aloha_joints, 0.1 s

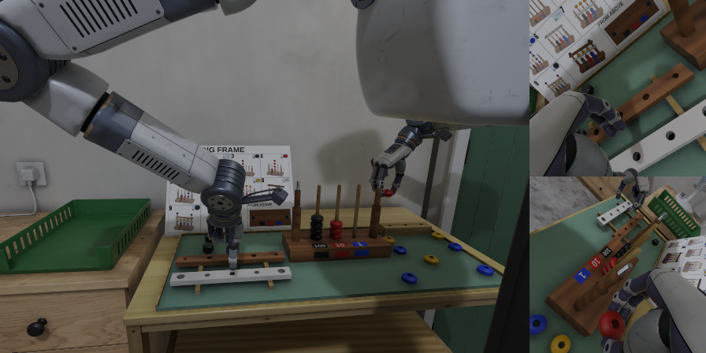R joints 57 46 -78 89 103 -61 -71, 490 -162 171, 0 -1 -100, -18 98 -1, 25, tips 15 26 124, 23 68 125, 6 65 125, -10 41 58, -21 40 52. L joints 31 71 -95 123 -13 -53 100, 328 287 77, 0 0 -100, -100 0 0, 46, tips 15 -16 124, 24 -77 125, 7 -77 125, -10 -40 66, -22 -39 60. Torso joints 876. Base. Camera -254 295 411, 96 -13 -25, -13 -99 2
[0.545, 1.246, -1.660, 2.149, -0.233, -0.919, 1.741, 0.48, 0.015, -0.016, 0.124, 0.024, -0.077, 0.125, 0.007, -0.077, 0.125, -0.010, -0.040, 0.066, -0.022, -0.039, 0.060, 0.991, 0.805, -1.354, 1.545, 1.791, -1.071, -1.233, 0.26, 0.015, 0.026, 0.124, 0.023, 0.068, 0.125, 0.006, 0.065, 0.125, -0.010, 0.041, 0.058, -0.021, 0.040, 0.052, 0.876, 0.000, 0.000, 0.000]

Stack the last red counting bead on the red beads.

[0.545, 1.245, -1.660, 2.146, -0.234, -0.918, 1.743, 0.48, 0.015, -0.016, 0.124, 0.023, -0.078, 0.125, 0.007, -0.077, 0.125, -0.010, -0.040, 0.066, -0.021, -0.039, 0.060, 1.027, 0.774, -1.379, 1.633, 1.676, -0.947, -0.914, 0.11, 0.016, 0.039, 0.121, 0.023, 0.061, 0.123, 0.006, 0.059, 0.123, -0.011, 0.042, 0.056, -0.021, 0.041, 0.052, 0.877, 0.000, 0.000, 0.000]
